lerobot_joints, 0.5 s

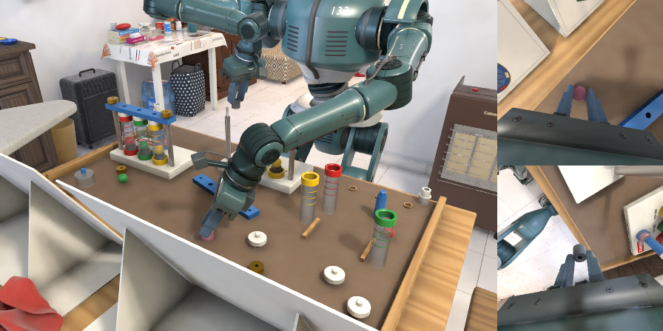R joints 104 33 -99 130 -75 100 21, 287 -151 160, -8 -33 -94, 97 -26 1, 23. L joints 81 11 -97 42 -72 52 -37, 667 45 42, 25 -43 -86, -87 -50 -1, 25. Torso joints 361. Base. Camera 1152 466 526, -73 -49 -48, -55 83 0
{"right_j1.pos": 104.1, "right_j2.pos": 32.6, "right_j3.pos": -99.4, "right_j4.pos": 130.1, "right_j5.pos": -75.3, "right_j6.pos": 100.0, "right_j7.pos": 21.2, "right_grip.pos": 21, "left_j1.pos": 81.0, "left_j2.pos": 11.4, "left_j3.pos": -97.0, "left_j4.pos": 42.2, "left_j5.pos": -71.8, "left_j6.pos": 51.8, "left_j7.pos": -36.8, "left_grip.pos": 22, "t1.pos": 361.4, "forward.pos": 0.0, "left.pos": 0.0, "turn_left.pos": 0.0}

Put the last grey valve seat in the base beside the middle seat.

{"right_j1.pos": 114.7, "right_j2.pos": 18.2, "right_j3.pos": -100.5, "right_j4.pos": 106.3, "right_j5.pos": -65.0, "right_j6.pos": 101.2, "right_j7.pos": 9.7, "right_grip.pos": 0, "left_j1.pos": 81.1, "left_j2.pos": 11.4, "left_j3.pos": -97.0, "left_j4.pos": 42.3, "left_j5.pos": -71.8, "left_j6.pos": 51.8, "left_j7.pos": -36.7, "left_grip.pos": 17, "t1.pos": 361.4, "forward.pos": -0.1, "left.pos": -0.2, "turn_left.pos": 0.0}
